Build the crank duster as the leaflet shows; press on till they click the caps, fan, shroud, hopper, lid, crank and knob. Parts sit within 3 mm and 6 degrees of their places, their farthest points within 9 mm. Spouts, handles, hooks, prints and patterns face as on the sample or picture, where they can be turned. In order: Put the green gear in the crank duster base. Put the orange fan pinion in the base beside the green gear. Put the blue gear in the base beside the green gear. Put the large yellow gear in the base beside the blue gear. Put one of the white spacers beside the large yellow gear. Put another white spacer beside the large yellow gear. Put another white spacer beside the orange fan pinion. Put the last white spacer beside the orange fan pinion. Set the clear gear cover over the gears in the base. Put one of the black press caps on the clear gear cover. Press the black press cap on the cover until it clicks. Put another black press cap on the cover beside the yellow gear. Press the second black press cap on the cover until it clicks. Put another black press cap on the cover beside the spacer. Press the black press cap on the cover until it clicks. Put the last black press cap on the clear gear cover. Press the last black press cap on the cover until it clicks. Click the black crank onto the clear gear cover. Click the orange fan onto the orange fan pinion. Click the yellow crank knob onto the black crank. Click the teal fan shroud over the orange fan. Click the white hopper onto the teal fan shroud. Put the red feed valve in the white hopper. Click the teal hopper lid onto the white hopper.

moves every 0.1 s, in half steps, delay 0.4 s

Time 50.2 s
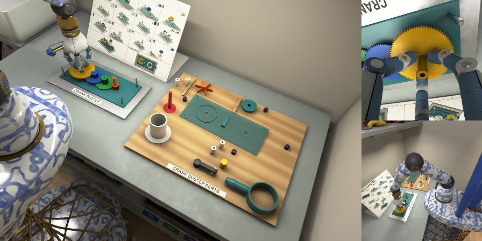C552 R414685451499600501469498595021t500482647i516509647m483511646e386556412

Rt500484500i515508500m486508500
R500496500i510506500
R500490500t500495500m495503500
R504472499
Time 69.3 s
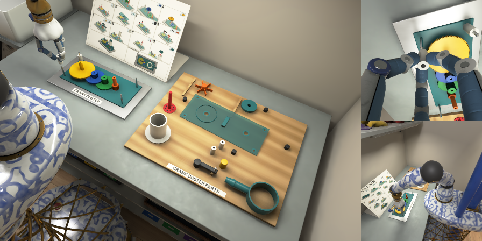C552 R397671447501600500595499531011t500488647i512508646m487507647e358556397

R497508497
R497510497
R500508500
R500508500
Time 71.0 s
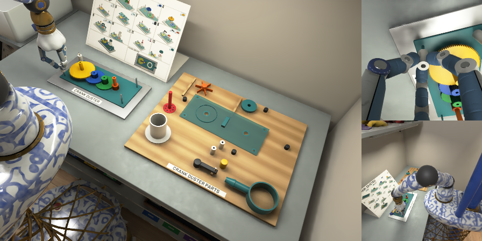C552 R397682446501600500595499531012t500488647i513508646m487508647e358562403

Ri503501500
Ri501500500
R501494499t500498500i501500500m498501500
R503474497t500493500i505503500m494504500
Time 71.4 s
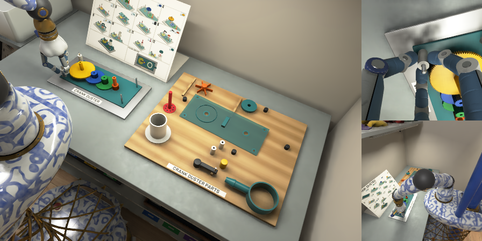C552 R397687446500600500595499531017t500485647i515510646m485509647e358565406

R509454494t500489500i510505500m490506500
R530444482
R554442469
R575454457499498501500e538462488
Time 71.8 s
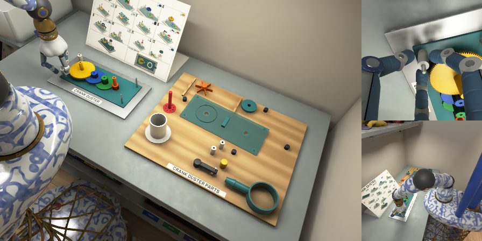C552 R397686446500600500595499531024t500480647i518511646m483510647e358564405

R585472450
R590486446499498499500
R592492446499496499500
R592496446e562490518
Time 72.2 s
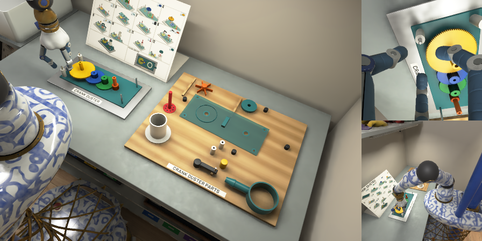C552 R404675442500600501595499531045t500469647i527515646m473516647e362555400

R594496447499496499500e561494519
R591496447499496499500e566496516
R591496447500496500500e569498513
R592496446500496500500e571502512
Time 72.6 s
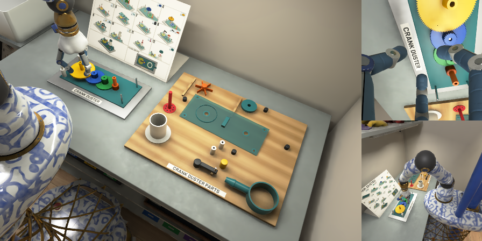C552 R423670431500600501594500533047t500469647i528516646m473516647e375549401

R592494446499496499500
R592494449499496499500
R590496448
R591496447499496499500e571514506
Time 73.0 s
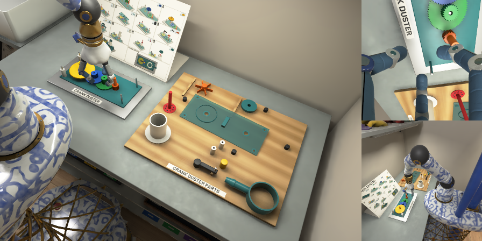C552 R444670420500600501593500536047t500469647i528516646m473516647e390548405

R592496446e572518505
R591496447500496500500e575518499
R594494447501496499500e575520494
R591494447500496497500
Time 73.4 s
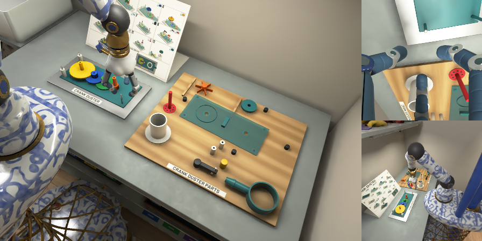C552 R465669408500600501592500538047t500469647i528516646m473516647e407549406

R591496447499496499500
R591496447
R594496447500496497500e574532481
R592496446500496497500e571534478
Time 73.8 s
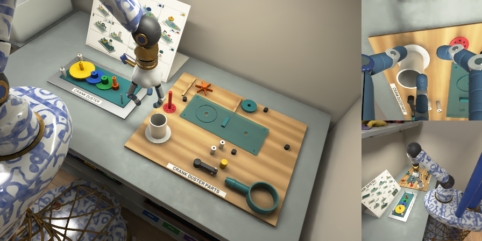C552 R486668396500600501591500541047t500469647i528516646m473516647e424553406

R591496447e572536471
R591502447501498499500e572540465
R590512448500496497500
R584530451
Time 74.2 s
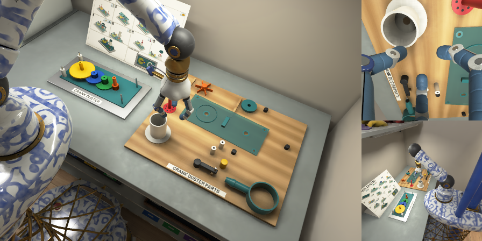C552 R507667385500600500590500544047t500469647i528516646m473516647e441560403

R572546460
R545552475
R520546489
R506528497
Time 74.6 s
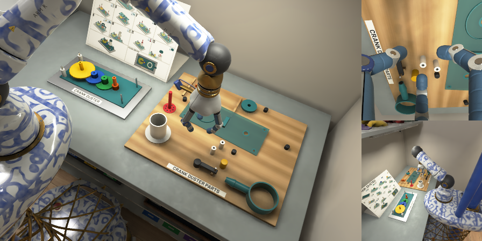C552 R527668373500600500589500546047t500469647i528516646m473516647e458569395

hold
R499500501500500500500
hold
hold
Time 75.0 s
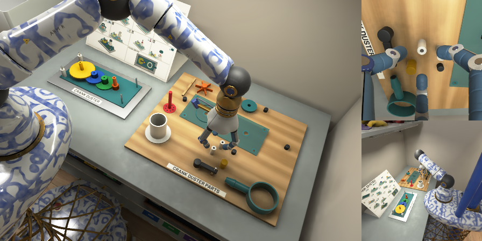C552 R538678367500600500589500546047t500469647i528516646m473516647e468580389

R500510500t500504500i498499500m503498500
R499522501501498499500t500506500i496498500m505497500
R500528500t500506500i496498500m505497500e504518504
R500528500t500506499i496498500m505497499
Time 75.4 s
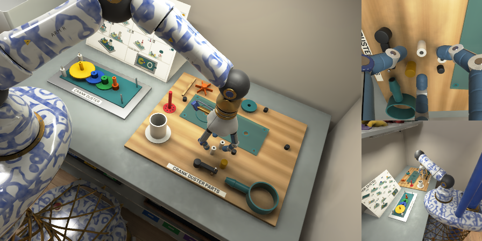C552 R538679367500600500589499546047t500469647i528516646m473516647e469581389

R500526500t500506499i496498500m505497499
R500520500t500505500i496498500m505497500
R500514500t500504500i496498500
R500508500t500504500i496498500m504498500
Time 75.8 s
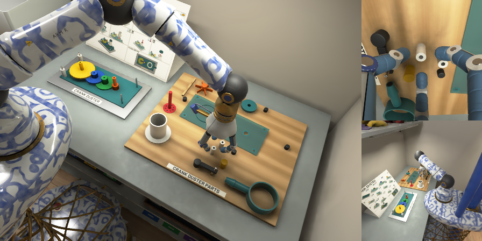C552 R538683367501600501588499547038t500474647i525514646m477514647e469583389

Rt500505500i496498500m505497500
Ri496498500m505497500
R500500500t500504500i496497500m505497500
Rt500504500i496497500m505497500
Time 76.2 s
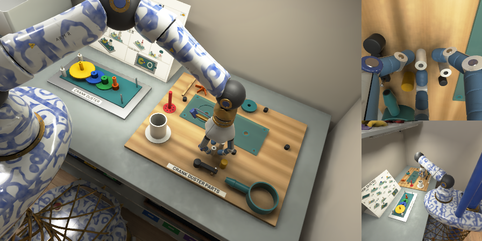C552 R538688367501600501588499547027t500481646i520512647m482511647e470586389

Rt500505500i496497500m505497500
Rt500499500i495497500m501499499
R499496501t500502498i496498498m505497497
R499482501t500503498i496498497
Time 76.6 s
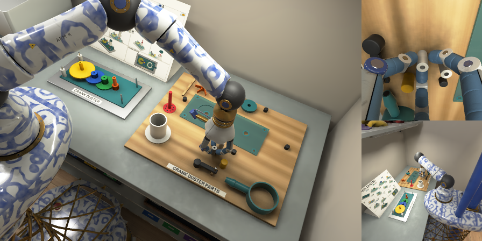C552 R538689367501600501588499547016t500486646i516509647m487508647e471586389

R494464503
R479442513
R462428524
R443430536e442436535
